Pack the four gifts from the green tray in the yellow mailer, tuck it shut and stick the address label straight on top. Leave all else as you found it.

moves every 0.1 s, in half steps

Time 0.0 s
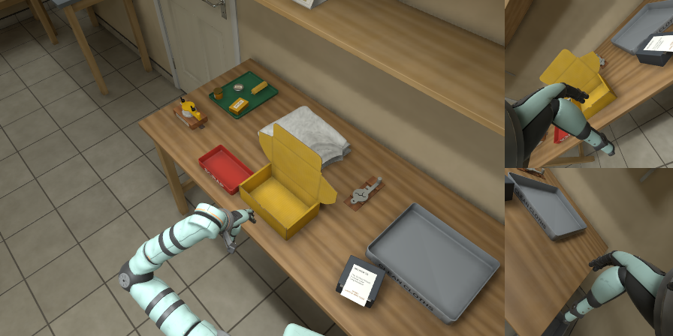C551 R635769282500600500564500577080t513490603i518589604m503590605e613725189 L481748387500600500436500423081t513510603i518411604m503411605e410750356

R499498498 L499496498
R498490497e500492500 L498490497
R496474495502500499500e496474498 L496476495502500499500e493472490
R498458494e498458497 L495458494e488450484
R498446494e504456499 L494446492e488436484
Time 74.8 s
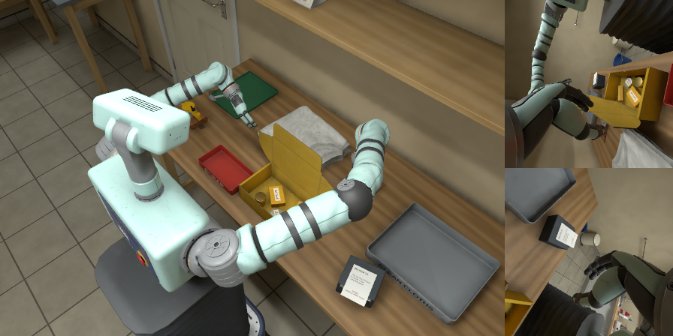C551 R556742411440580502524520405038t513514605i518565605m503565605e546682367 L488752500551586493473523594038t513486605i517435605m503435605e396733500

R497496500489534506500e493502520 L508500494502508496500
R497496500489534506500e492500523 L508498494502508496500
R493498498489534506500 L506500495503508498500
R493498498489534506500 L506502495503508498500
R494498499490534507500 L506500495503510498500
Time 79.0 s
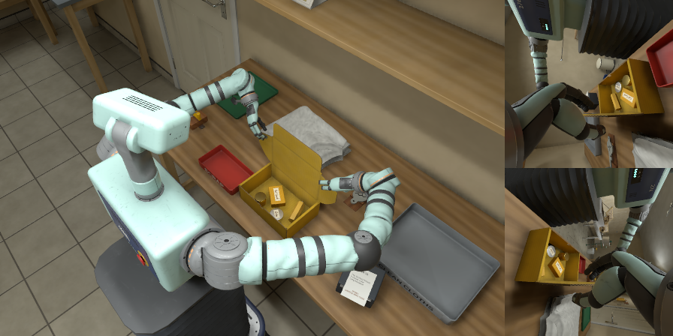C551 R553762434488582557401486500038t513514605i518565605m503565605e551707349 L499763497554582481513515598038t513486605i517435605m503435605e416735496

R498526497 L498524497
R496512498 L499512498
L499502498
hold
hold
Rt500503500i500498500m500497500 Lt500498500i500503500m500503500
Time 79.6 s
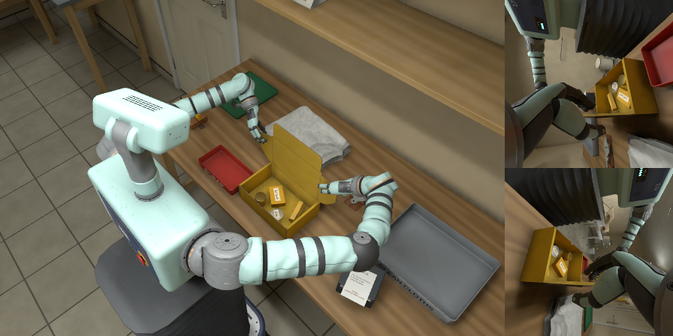C551 R553766434488582557401486500038t513514605i518565605m503565605e551709350 L499766496554582481513514598038t513486605i517435605m503435605e416737495

Rt500505500i500495500m500495500 Lt500495500i500505500m500505500
Rt500505500 Li500505500m500505500
Rt500505500i500496500m500495500 Lt499496500i500506500m500505500
Rt500504500i500496500m500495500 Lt499496500i500506500m500505500
Rt500504500i500496500m500495500 Lt500496500i500506500m500505500
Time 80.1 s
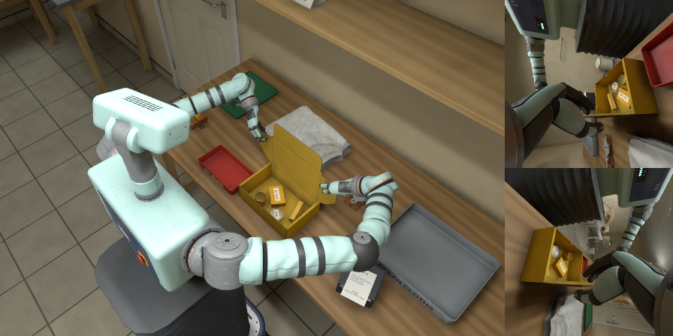C551 R553766434488582557401486500024t513521605i518558605m504557605e551709350 L499766496554582481513514598024t513480605i517444606m503443605e416737495

R499498498t500505500i500496500m500495500 Lt500495500i500506500m500505500
Rt500505500i500496500m500495500 Lt500495500i500506500m500505500
Rt500504500i500496500m500495500 Lt500495500i500506500m500505500
Rt500505500i500496500m500495500 Lt500495500i500506500
Rt500500499i500495500m500499500 Lt500500499i500506500m500500499
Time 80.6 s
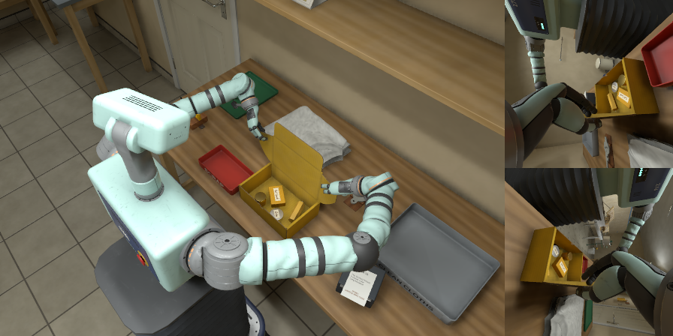C551 R553766434488582557401486500013t513526605i518552605m504551606e551709350 L499766496554582481513514598011t513474605i517453606m503447606e416737495

Ri500495500 Li500507499
Rt500499500i500495500m500501500 Lt501493498i500505498m500504499
Ri500495500 Lt501485496i500507496m500507498
Rt500499500i500495500 Lt502481494i499508495m500509497
Rt500502500m500499500
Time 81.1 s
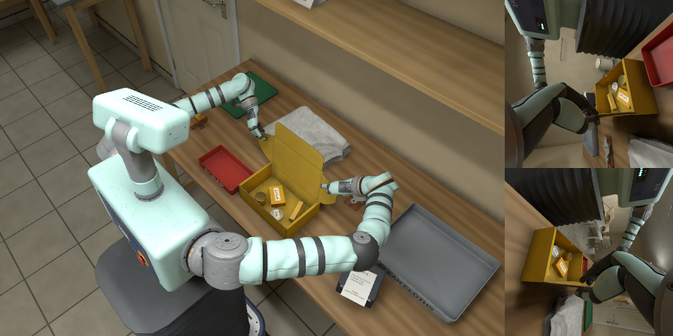C551 R553766434488582557401486500011t513524605i518544606m504552606e551709350 L499766496554582481513515598003t512469603i517459603m503448605e416737495

Rt501509498i500496498m500496499 Lm501509496
Rt502516495i499493496m500494497
Rt502516495i499493496m500494498 Li500508497
Rt501511496i499496498m500494497
Rt501512496i500495498m500493497
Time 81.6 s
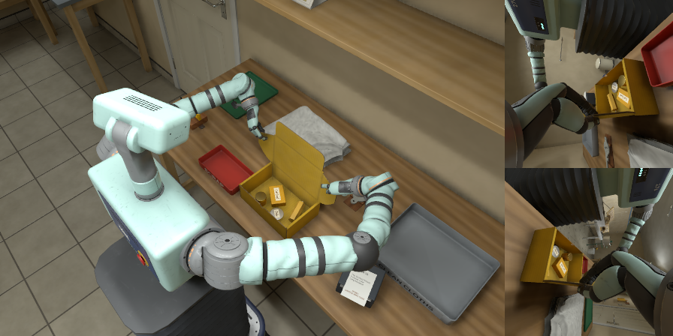C551 R553766434488582557401486500003t513530603i517541603m503551605e551709350 L499767496554582481513515598002t512469603i516459604m504450605e416737495

Rt502514495i500494497m500492497
Ri500493497
Rt502515495i499492497m501491497 L496498498
Rm501491496
hold
Rt502516494i499492496m500491496 L499498498
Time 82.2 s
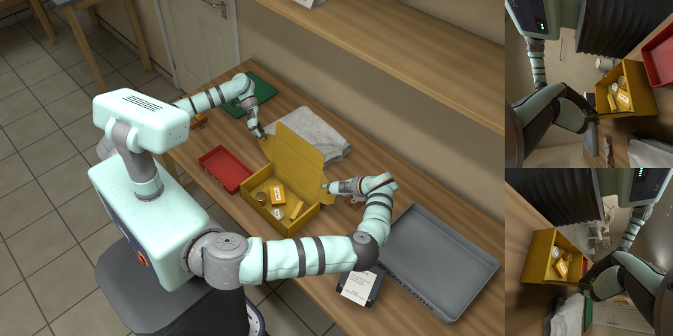C551 R553766434488582557401486500002t512530604i518540604m504550605e551709350 L499767496554582481513514598002t512469603i516459604m504450605e416737495

hold
Lt503484494i500508496m500507498
R499498498
R496498498500502500500
R492496496500508500500 L495498494500492500500
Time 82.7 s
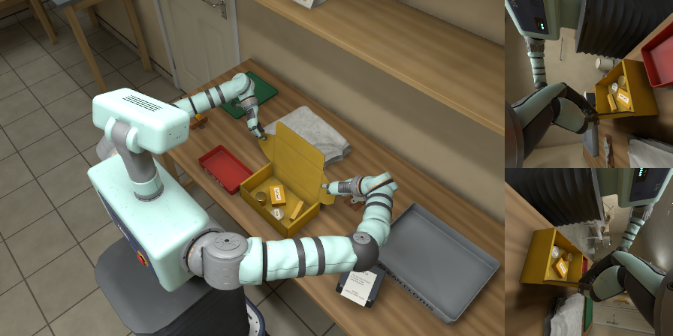C551 R553766434489582557401486501001t512530604i518539603m503549605e551709350 L499767496555582481512515598002t512469603i517459604m504451605e416737495

R488496491500516500500 L491496487500482500500
R482496489500526500500 L486496481500474500500
R474496489500534500500 L485498476500466500500
R472496489500536500500 L487496472502464499500
R470496493500536500500t504517494 L490496473502464499500
